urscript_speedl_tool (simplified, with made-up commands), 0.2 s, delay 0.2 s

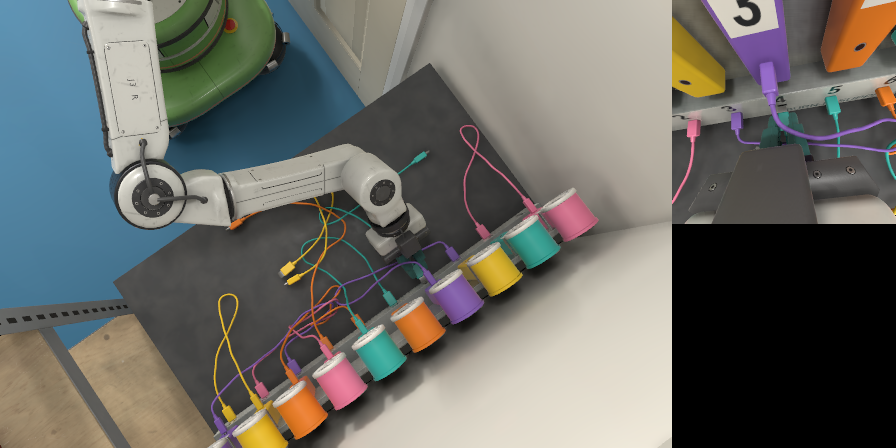R 150 1071 28, 40 72 -57, -82 0 -58, 15. Base. Camera 1124, 0 100 10, 100 0 0

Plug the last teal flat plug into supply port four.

speedl(in_tool([0.034, -0.002, 0.030, -0.02, 0.03, -0.02]), a=5)
rq_move(255)
set_base([-0.002, 0.000, 0.00])
